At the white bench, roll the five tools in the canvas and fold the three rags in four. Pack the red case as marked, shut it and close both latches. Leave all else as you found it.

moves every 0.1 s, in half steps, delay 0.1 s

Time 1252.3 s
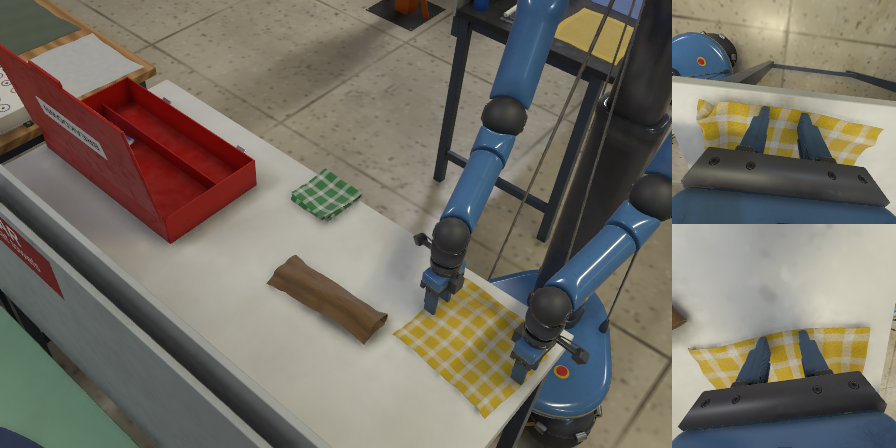C546 R567826498500600500571500570041e601744566 L610826453500600500429500430041e666743504

R500504500 L500504500
R499504502 L500506500
R499506502500500500493 L500506500500500500495
hold
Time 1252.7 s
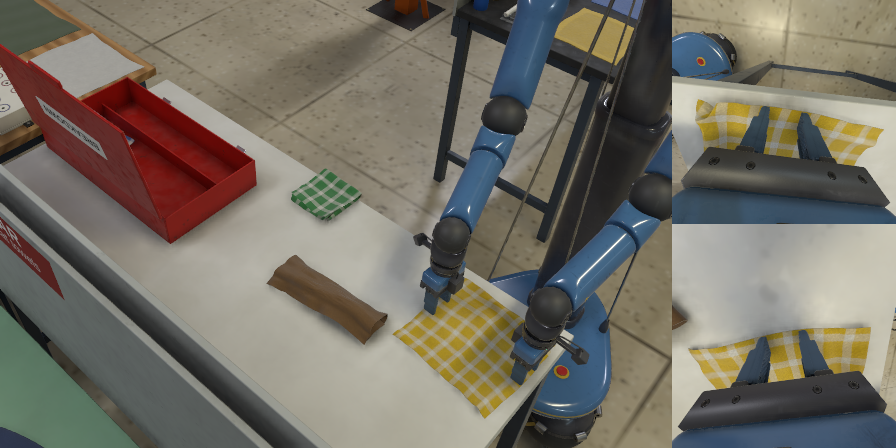C546 R567826498500600500571500570041e601743566 L610827453500600500429500430041e666743503

hold
R500504500501500498504
R500504500500500500510 L500508500
hold
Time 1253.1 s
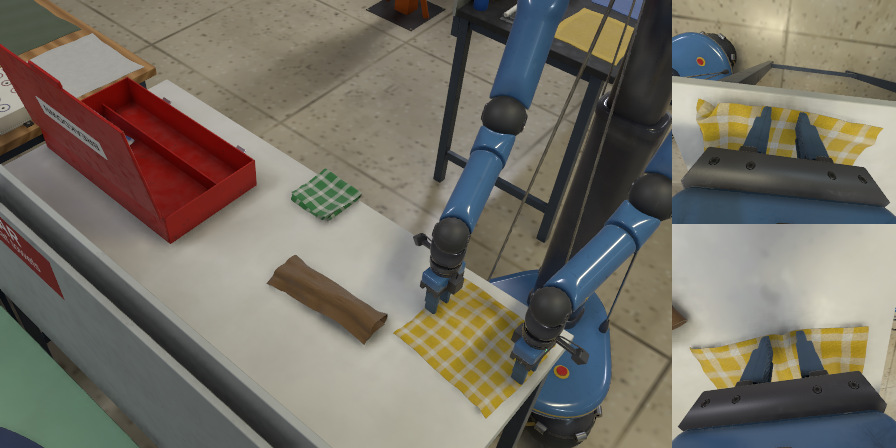C546 R567826498500600500571500570034e600743566 L609827453500600500429500430036e666743503

R502506501501500498495 L502506501500500500494
hold
hold
hold
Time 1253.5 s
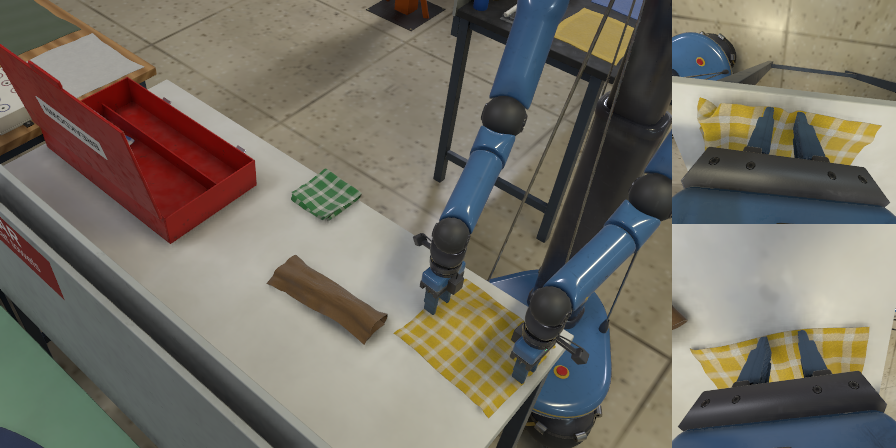C546 R567826498500600500571500570032e600743566 L609827453500600500429500430030e666743503

hold
hold
R499506502500500500494 L500506500500500500495
hold
hold
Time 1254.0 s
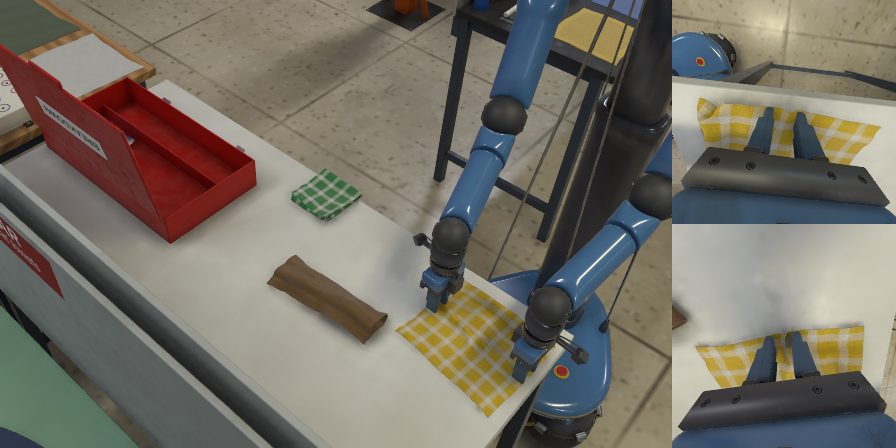C546 R567826498500600500571500570024e601743566 L609827453500600500429500430030e666743503

hold
R502508501
hold
R500508503501500498495 L502508501500500500494
hold
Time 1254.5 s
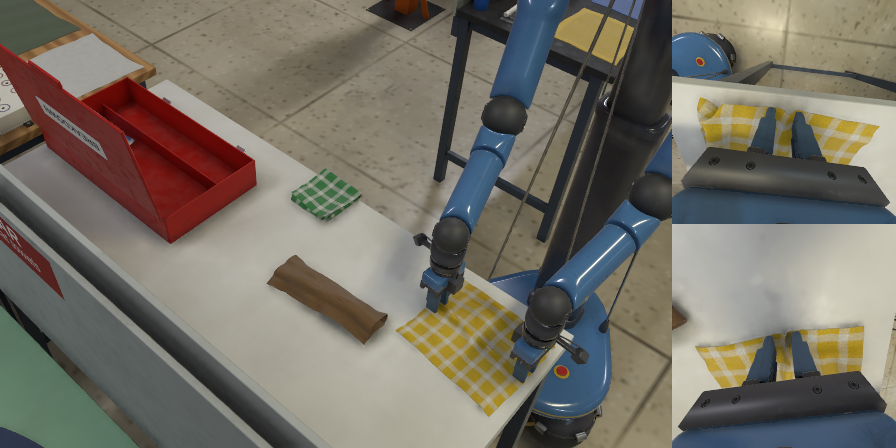C546 R567826498500600500571500570024e601743566 L609827453500600500429500430025e666743503

L502506501
hold
R500508503500500500494 L500508500501500498495
hold
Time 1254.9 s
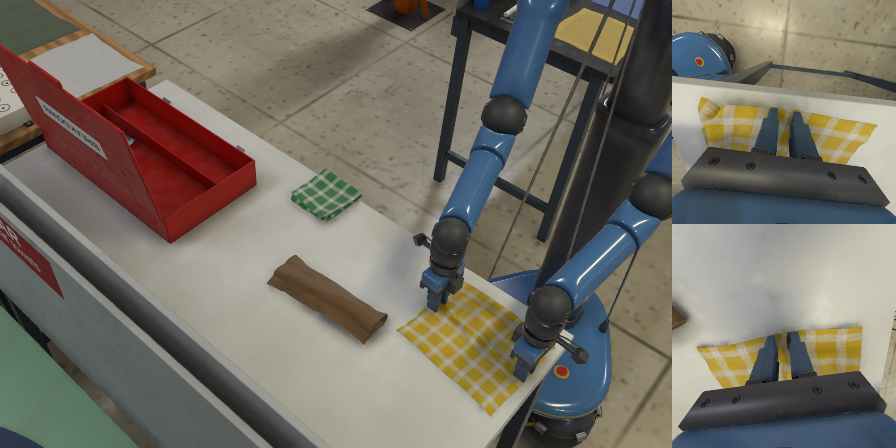C546 R567826498500600500571500570020e600743566 L609827453500600499429499430020e666743504

R502508501501500498495 L502508501502500501494
L502506501
R499508502500500500497 L503506500501500498497
hold
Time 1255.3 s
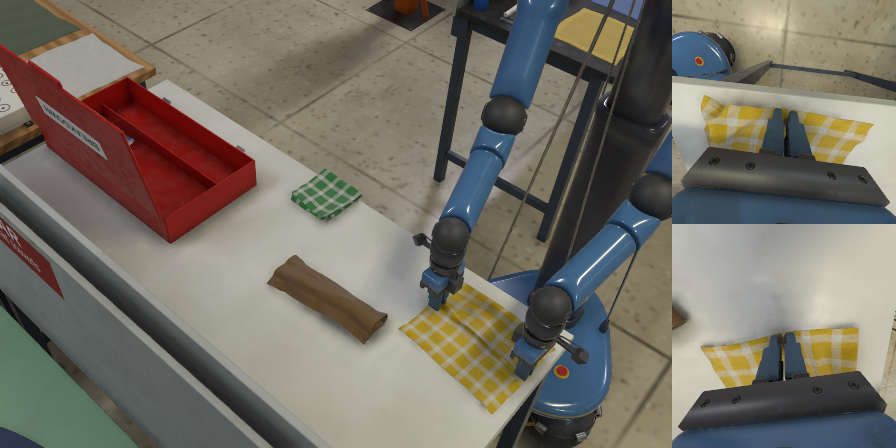C546 R567826498500600500571500570009e600743566 L609826453499600500429499430009e666743504

R500506503 L502508501
hold
R500508500503500500495 L502506501
hold
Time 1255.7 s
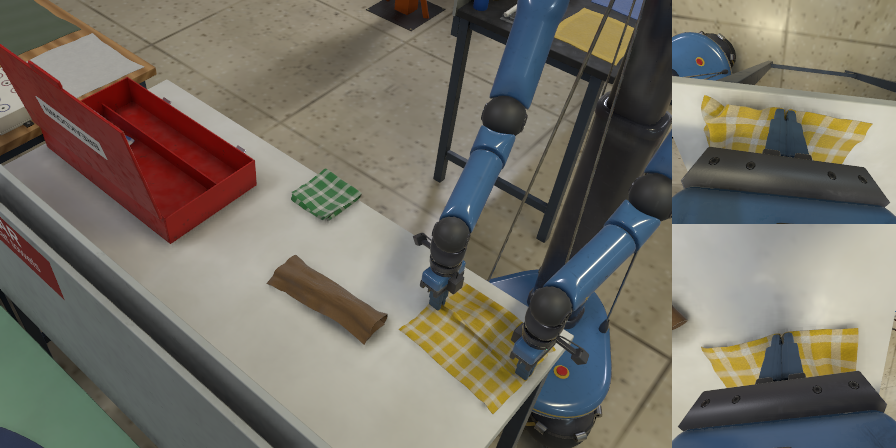C546 R567826498500600499571501570004e601744566 L609827453500600500429500430004e666743503

hold
hold
hold
R500506503 L502508501
hold
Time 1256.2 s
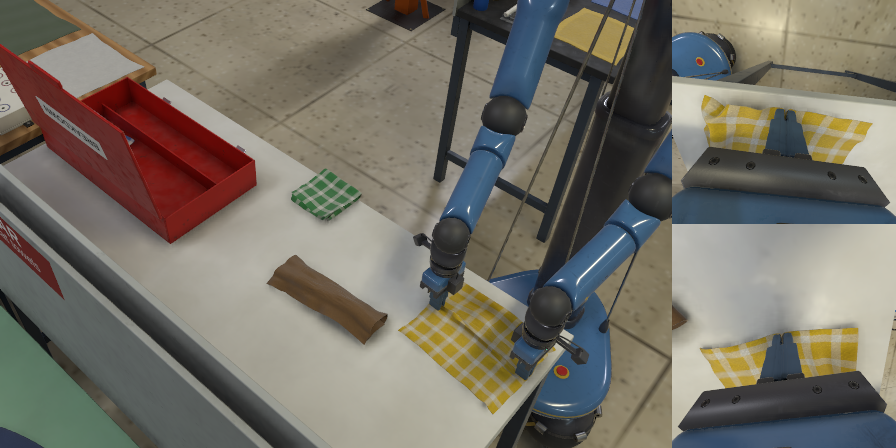C546 R567826498500600500571500570002e600743566 L609827453500600500429500430004e666743503

L502506501
hold
R500508500
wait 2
R500506503
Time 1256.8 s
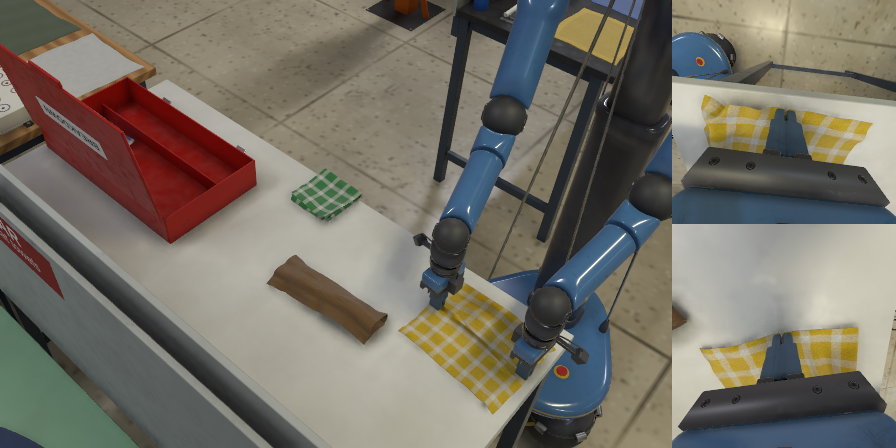C546 R567826498500600500571500570002e600743566 L609827453500600500429500430004e666743503

L502508501
hold
L502506501
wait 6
R500504500
hold
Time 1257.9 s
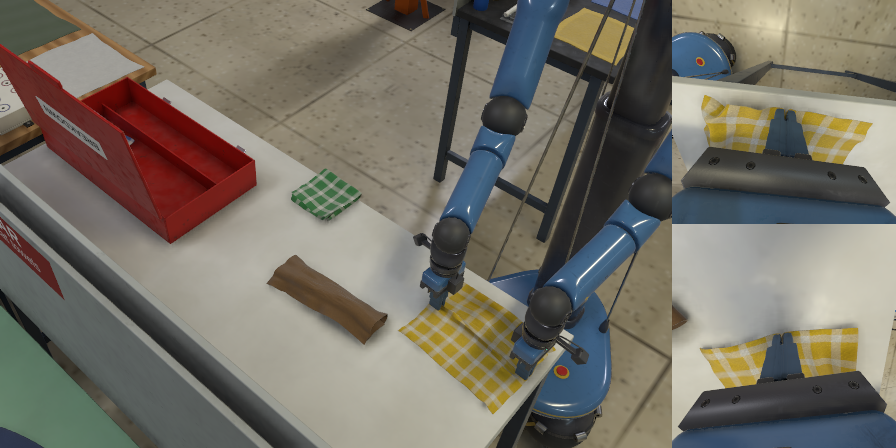C546 R567826498500600500571500570002e601743566 L609827453500600500429500430004e666743503

hold
hold
hold
hold
L502508501
hold
L502506501
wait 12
L502508501
hold
L502506501
hold
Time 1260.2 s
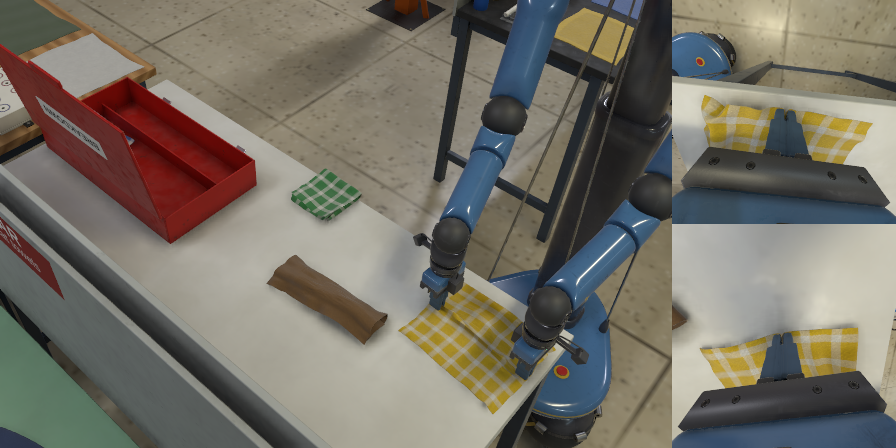C546 R567826498500600500571500570002e600743566 L609827453500600500429500430004e666743503

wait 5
R500490503499502502500 L500492500499502502500
R502476504496504502500 L500478500498504503500
R502460504495504503500 L497462500498504503495
R502450504496504505500 L496450499496504505500
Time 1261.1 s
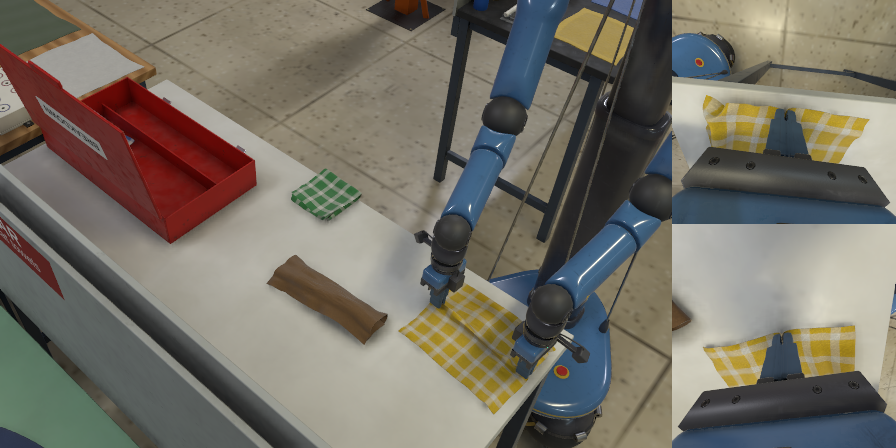C546 R567824498499600499572501569002e602745568 L609824453499600499427498431003e668744505

R502448504496506505500 L494446501495506506500
R501448506495506506500 L493446499495506506500
R498450506495508506500 L486450499496508505500
R495456509495510506500 L477454497495510506500
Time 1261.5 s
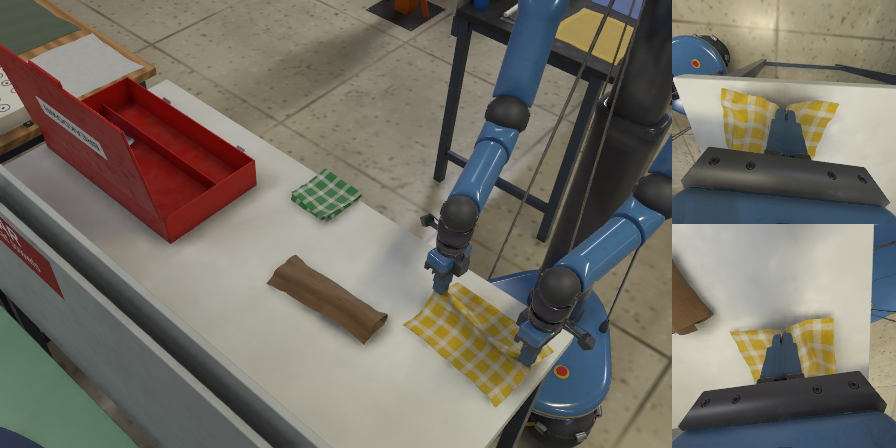C546 R567812499495600495575507566002e605748574 L608813453494600495425493434002e671747508

R493458512494512508500 L470456496494512508500
R490458515495514509500 L467458499494514508500
R490456515495514509500 L467456499495514509500
R490458515494514508500 L467456497495514509500
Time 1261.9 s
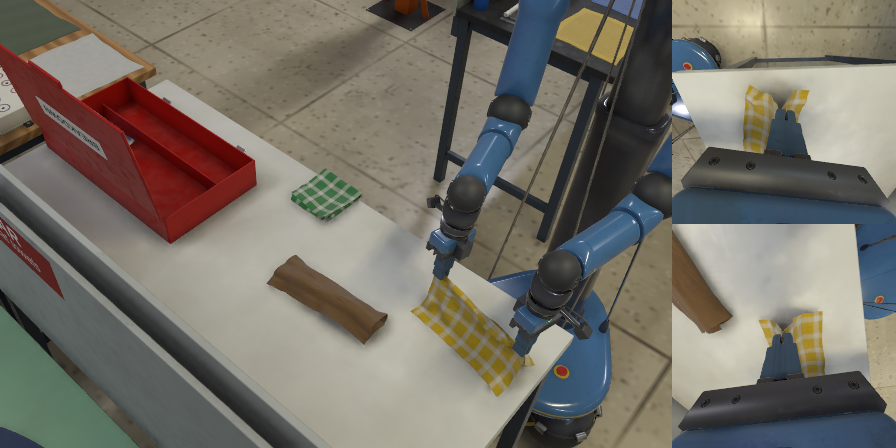C546 R566802502488599492580515558002e607750579 L602803452489599492420486442002e670746508

R490458515494514508500 L467458497493514509500
R490460515495516509500 L466460498493514509500
R489464514495516509500 L462464500495516509500
R488472516495516509500 L456470501495516509500
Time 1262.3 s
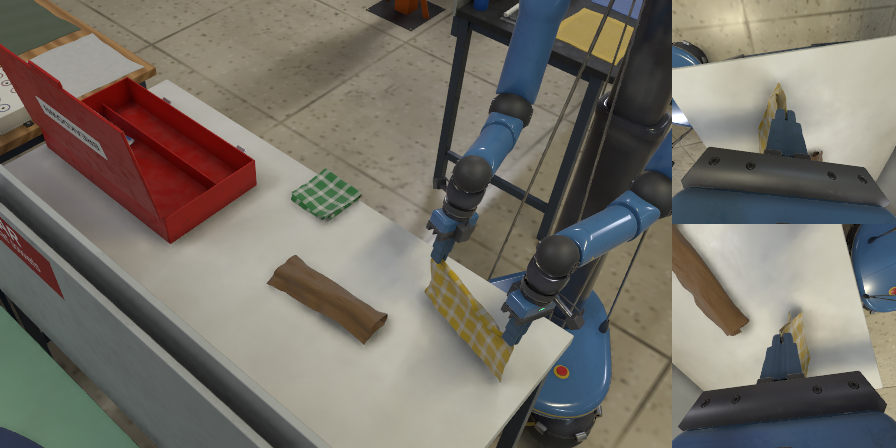C546 R564793505481597489585522548002e609751582 L594793452481597489415478452002e668745508

R483480515495516509500 L452480500495516509500
R482486513497516507500 L449486500497518507500
R482490513497518507500 L450488501497518507500
R484492513498516509500 L454490499498516509500
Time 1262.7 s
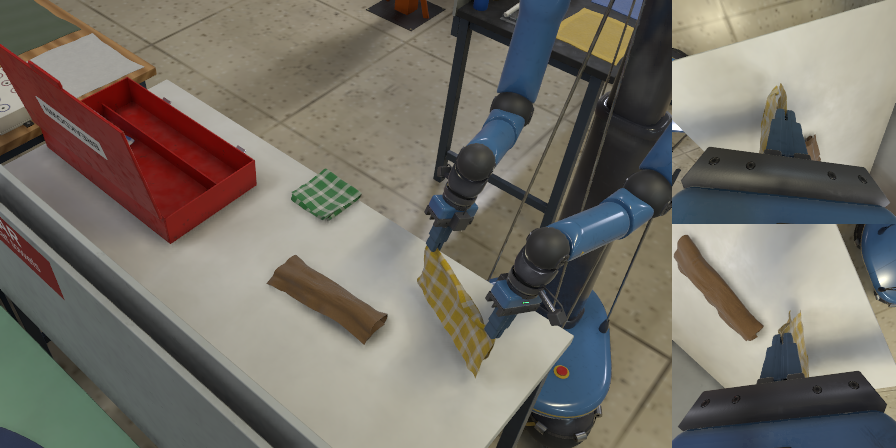C546 R560788508473596488588529536002e610752585 L584788452473596489411471464002e663742506

R487492510499512507500 L463492498498512506500
R492492507499510504500 L472492500498508506500
R495494503 L486496502499506504500
R499498502
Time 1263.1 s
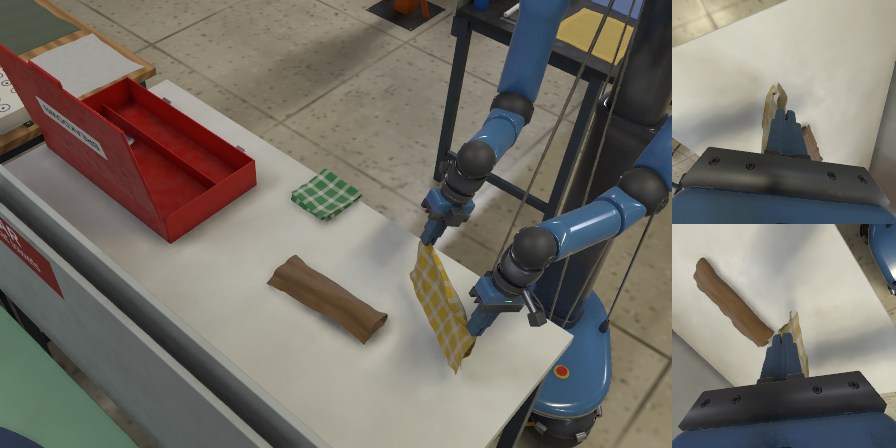C546 R557786510467594490590534526002e610752586 L575787452468594491410466473002e659740504

hold
hold
hold
hold
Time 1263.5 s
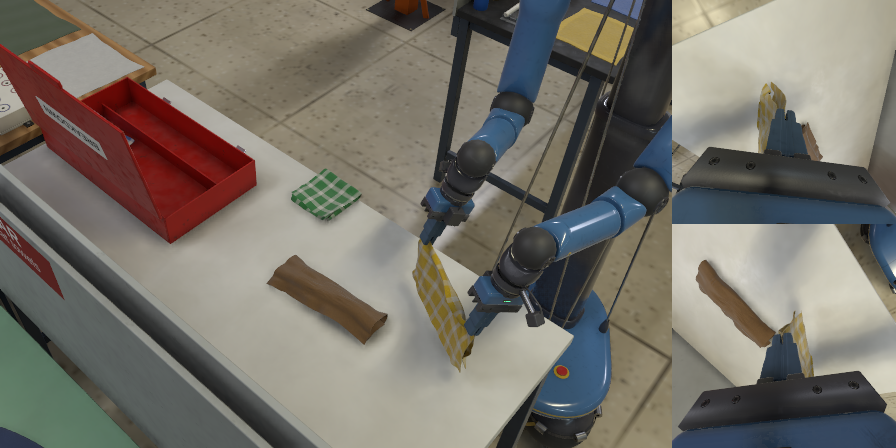C546 R557786511467594490590534526002e610752585 L574786452467594491410466474002e659739504

hold
hold
hold
hold
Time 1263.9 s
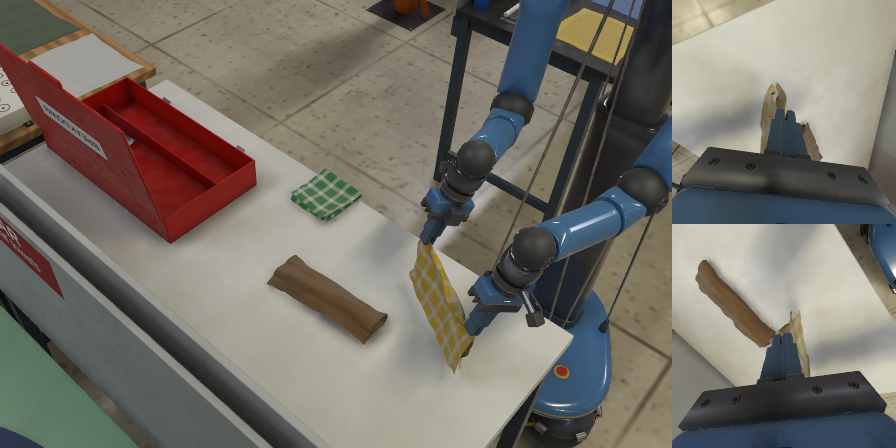C546 R557786511467594490590534526002e610752585 L575786452467594491410466474002e659739504

hold
hold
hold
hold
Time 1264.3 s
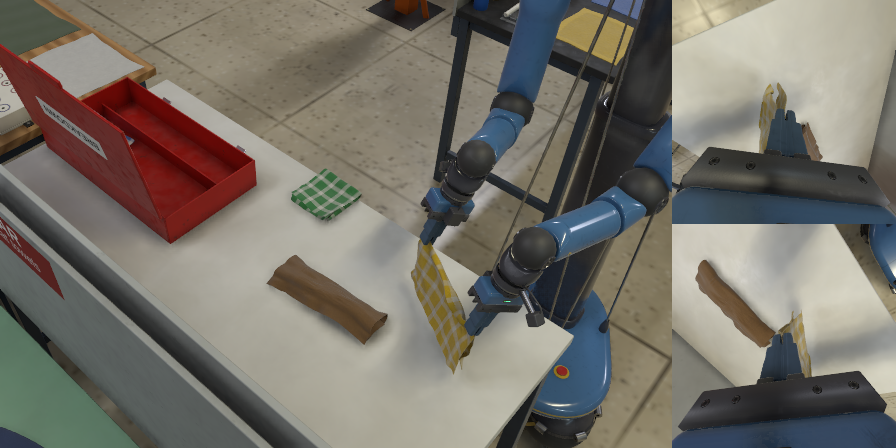C546 R557786511467594490590534526002e610752585 L575786452467594491410466474002e659739504

hold
hold
hold
hold
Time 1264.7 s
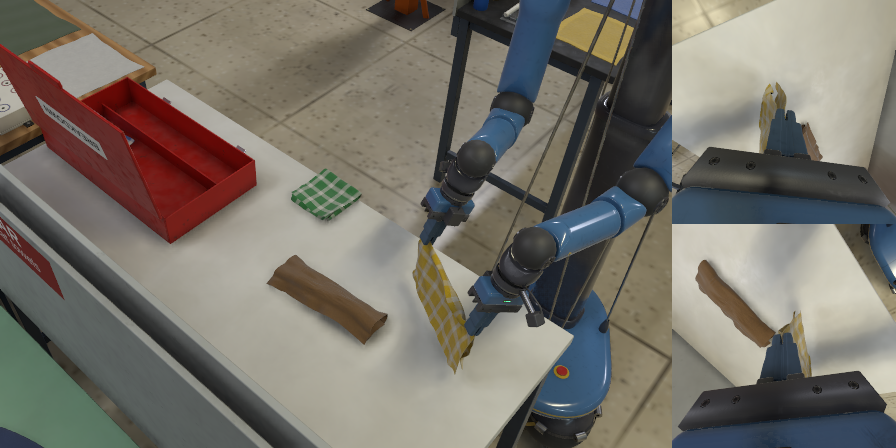C546 R557786511467594490590534526002e610752585 L575786452467594491410466474002e659739504

hold
hold
hold
hold
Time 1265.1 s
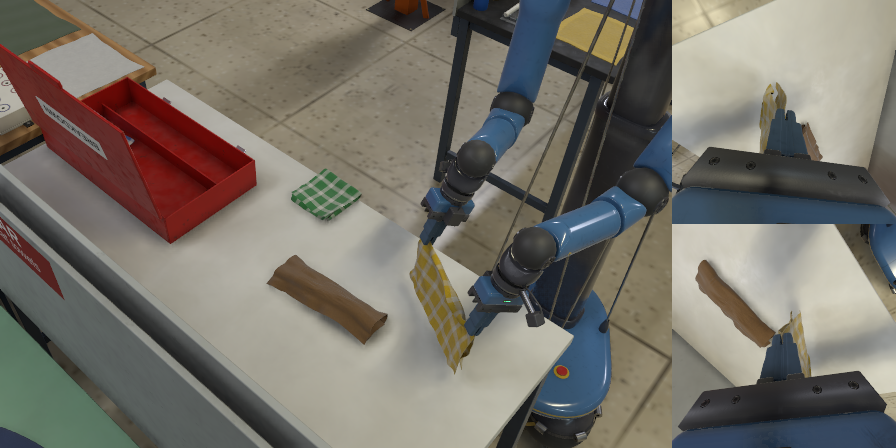C546 R557786511467594490590534526002e610752585 L575786452467594491410466474002e659739504

hold
hold
hold
hold
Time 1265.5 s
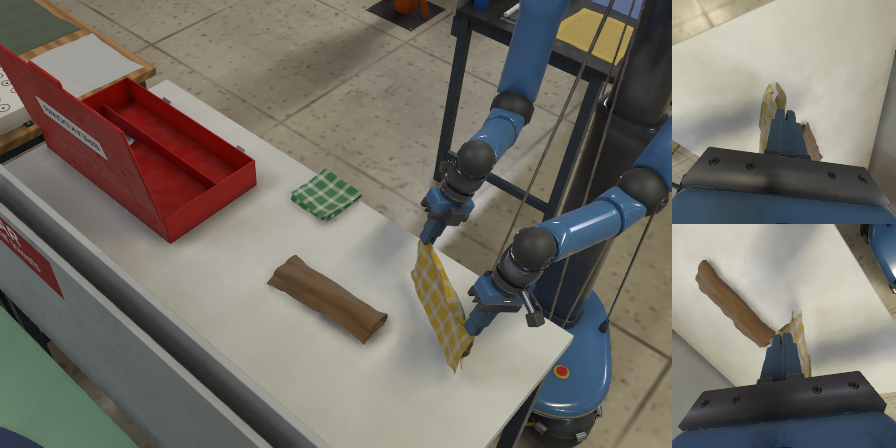C546 R557786511467594490590534526002e610752585 L575786452467594491410466474002e659739504

hold
R502510501 L502510501498500499500
R506524502 L503520502
R509532502 L506530502
R512536502 L509536502499498502500
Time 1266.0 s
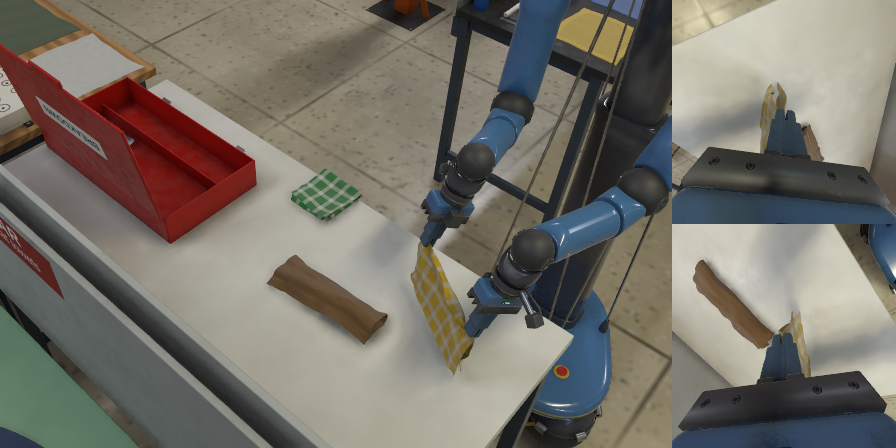C546 R557789511467594491590534526002e611752586 L575789452467594490410466474002e659740504

R519536505499500502500 L517534504
R524532509498500503500 L527530508499500502500
R530526511498500503500 L531526509499500504500
R532522511499500504500 L532524511499500504500
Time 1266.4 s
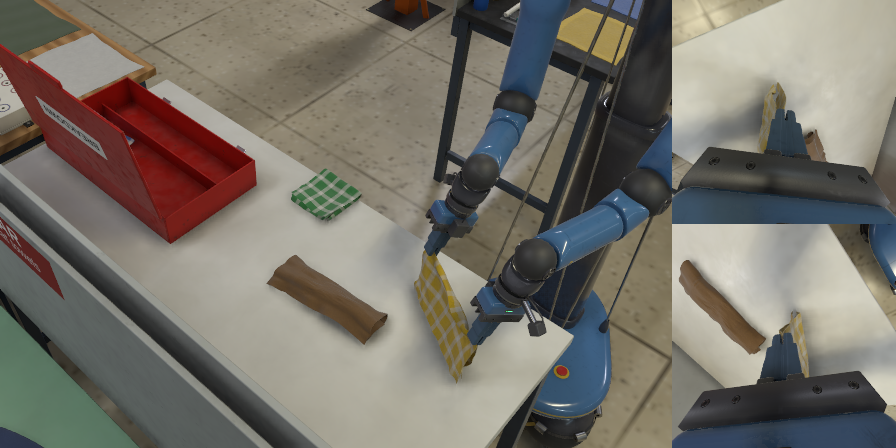C546 R561797512466594490590535526002e613753590 L578796453467594490410465474002e663743506

R532524508499500504500 L531526509499500504500
R531530509499500504500 L529530508499500504500
R527532508499500504500 L527530508499500504500
R527530508498500503500 L527530508498500503500
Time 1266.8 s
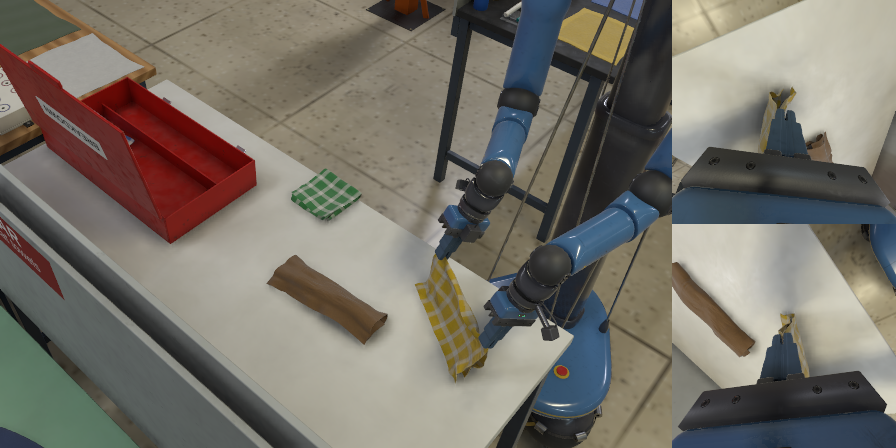C546 R568803514463592489589539526002e617754595 L585802455463592489411462474002e670747510

R528530507498500503500 L528530507498500503500
R528532510 L529530508499500504500
R528530510500500503500 L528532510
R528530507 L527532508499500502500
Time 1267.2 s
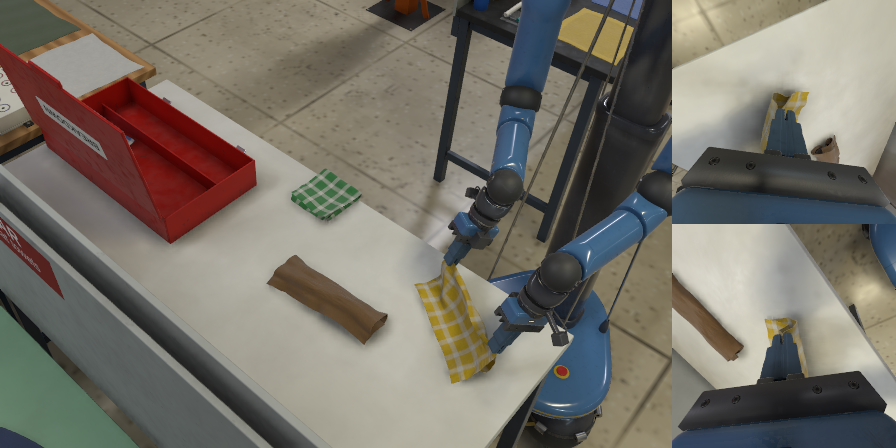C546 R574810516461591488588541525002e619755600 L591809457461591488413459474002e676750514

R527532508499500502500 L528532507499500502500
R527532508 L528532507
R527532508499500502500 L527532508499500502500
R527530508 L527530508
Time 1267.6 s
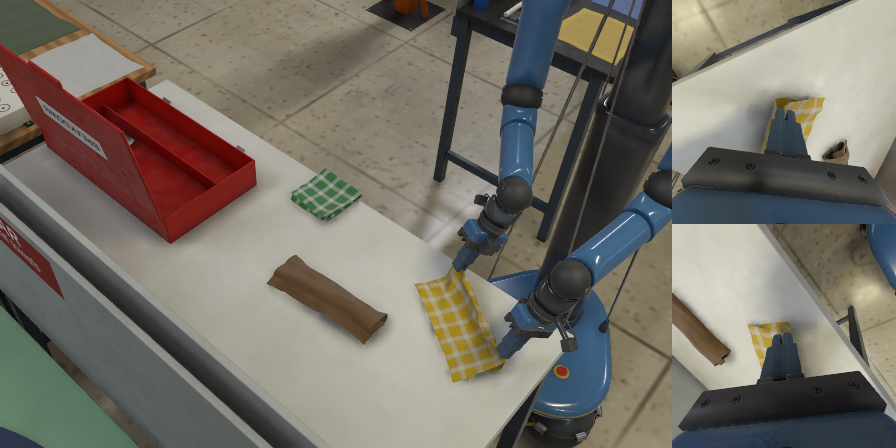C546 R580817517460591488587542525002e620755603 L598817458460591488413458474002e681752517

R528528510499500502500 L528528510500500503500
R528522507 L527522508
R523518506 L523518506
R516514505 L517514504
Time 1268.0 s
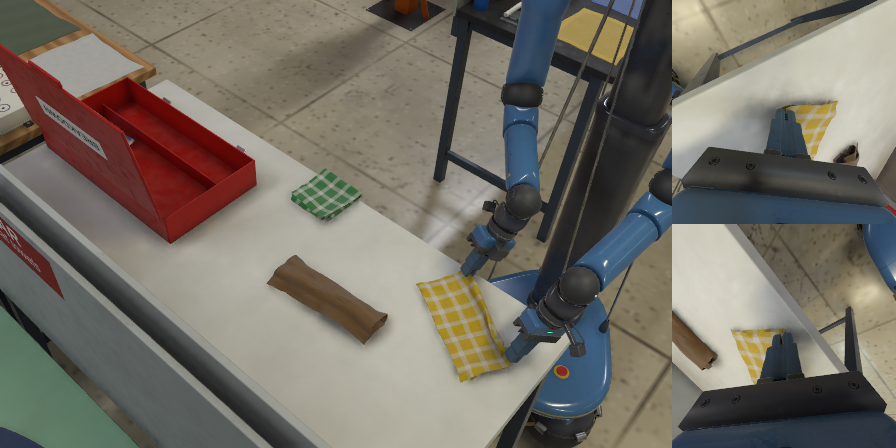C546 R586823519458590487586544525002e620755605 L604823460458590487414457474002e686753520

R507506503 L507508503
L503504502
R502500501
L500500500
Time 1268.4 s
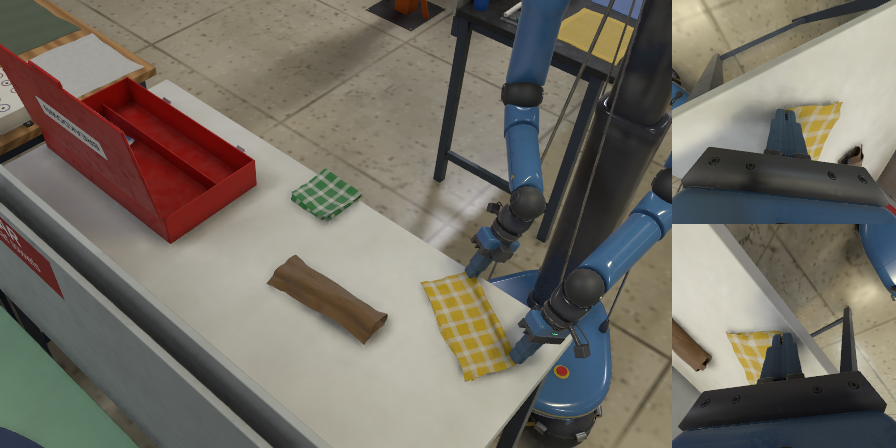C546 R589825520458590487587543525002e620755605 L606825461458590487414456474002e687753521

R500500500502500501516 L500500500500500500516
hold
hold
hold
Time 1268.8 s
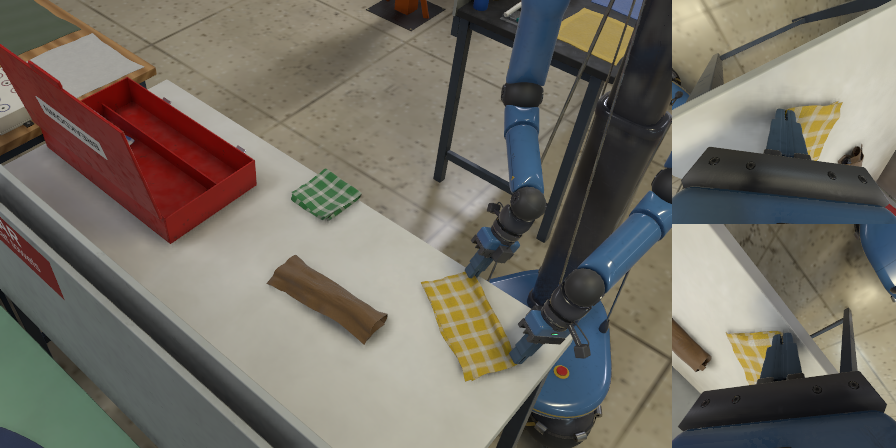C546 R589825520458590488586544525006e620755605 L606825461458590487414456474002e687753521

hold
hold
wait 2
R510496503501500496500 L509492502501500496500
R519488505502500491504 L515484504502502491504
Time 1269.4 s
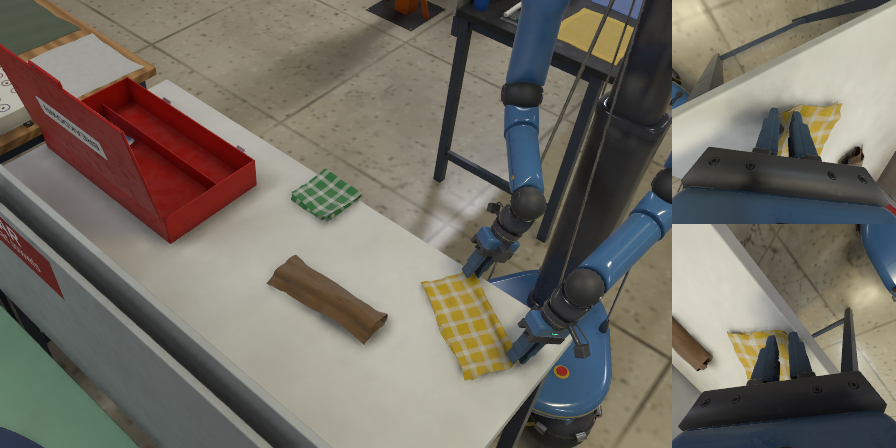C546 R588825520458590488586544525017e620755605 L606825461458590487414456474018e687753521

R523478506503500487500 L521478506503502490500
R525474507504500485500 L523472506503500487500
R516468505504500485500 L516466505504500485500
R506464502504500485500 L506464502504500485500
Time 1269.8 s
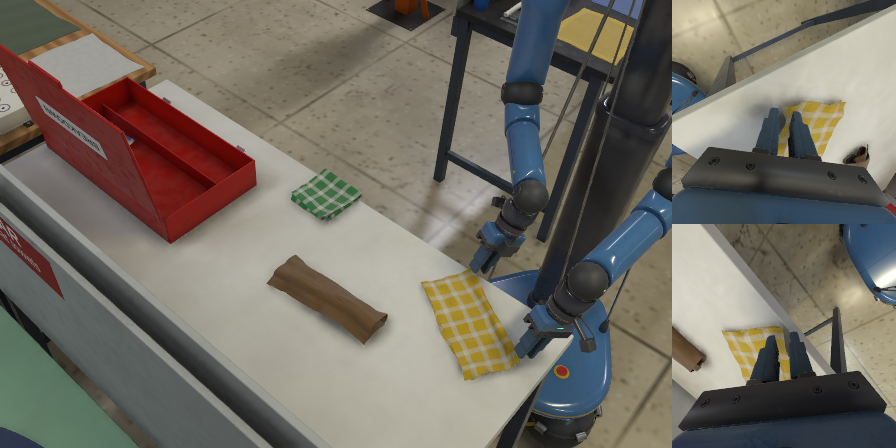C546 R593821521466593490590536526018e620755606 L610820462466593489410464474018e688754522

R500462500504500485500 L500464500504500485500
R500464500506500487500 L500464500506500487500
R500472500503500490500 L500470500503500490500
R501480498501500493500 L500480500502500491500
